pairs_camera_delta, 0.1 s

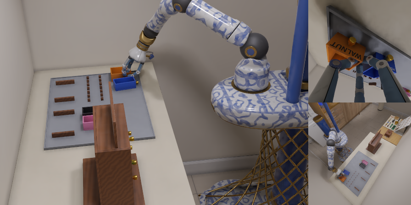R -130 -140 2290, -47 80 38, 14 49 -86, 9, tips 0 -13 147, 10 6 147, -12 7 147. Base. Camera 1871, -3 -86 -50

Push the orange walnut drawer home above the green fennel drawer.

position x=+0 y=+0 z=+0 grip=-9 thumb thumb_x=+0 thumb_y=+2 thumb_z=+0 index index_x=-4 index_y=-2 index_z=+0 middle middle_x=+5 middle_y=-3 middle_z=+0 | base forward=+0 left=+0 turn_left=+0.0
